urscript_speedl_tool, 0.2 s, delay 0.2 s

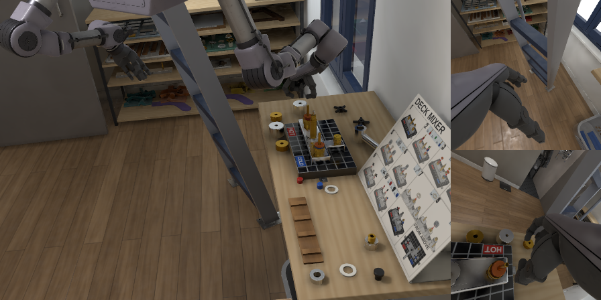R 189 725 1366, 1 100 0, -88 1 47, 23, tips 16 20 109, 23 73 110, 5 43 73, -11 40 66, -27 37 59. L -362 649 1503, 48 84 -25, 8 -33 -94, 96, tips 15 12 123, 26 -105 124, 5 -106 125, -16 -106 122, -40 -102 103. Base. Camera 867, -5 56 83, 100 10 0

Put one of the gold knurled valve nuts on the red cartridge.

speedl(in_tool([-0.021, 0.047, 0.116, 0.00, 0.00, 0.00]), a=5) # right
rq_move(194) # right
set_thumb([0.000, 0.000, 0.000]) # right
set_index([0.000, 0.000, 0.000]) # right
set_middle([0.000, 0.000, 0.000]) # right
set_ring([0.000, 0.000, 0.000]) # right
set_little([0.000, 0.000, 0.000]) # right
speedl(in_tool([0.000, 0.000, 0.000, 0.00, 0.00, 0.00]), a=5) # left
rq_move(0) # left
set_thumb([0.000, 0.000, 0.000]) # left
set_index([0.000, 0.000, 0.000]) # left
set_middle([0.000, 0.000, 0.000]) # left
set_ring([0.000, 0.000, 0.000]) # left
set_little([0.000, 0.000, 0.000]) # left
set_base([0.000, 0.000, 0.00])
